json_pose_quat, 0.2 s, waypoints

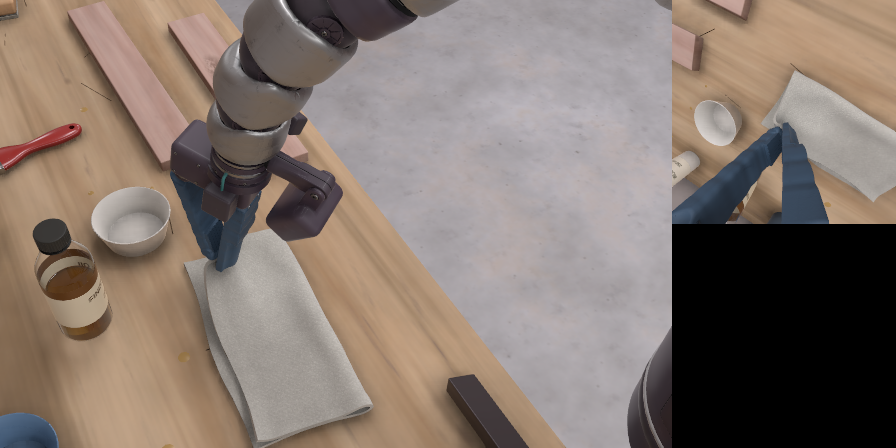R 503 -461 63, 14 -20 -97, -58 78 -24, 0. Camera 668 127 783, -32 -59 -74, -88 47 1
{"arm": {"position": [0.503, -0.461, 0.063], "rotation": [0.034, -0.309, 0.943, -0.117], "gripper": 0.000}}

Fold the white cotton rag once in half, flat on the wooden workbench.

{"arm": {"position": [0.504, -0.462, 0.064], "rotation": [0.039, -0.308, 0.943, -0.122]}}
